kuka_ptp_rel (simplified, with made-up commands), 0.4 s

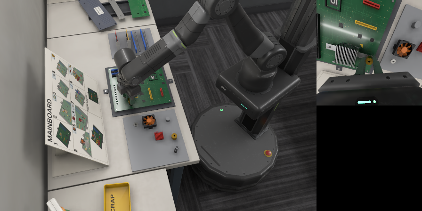R joints 16 48 74 0 58 167, 585 -219 894, 0 0 -100, 5 100 0, 20. Torso joints 449. Base. Camera 948 420 1882, -36 -45 -82, -79 61 1

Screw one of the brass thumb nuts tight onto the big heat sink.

GRIP(30.4)
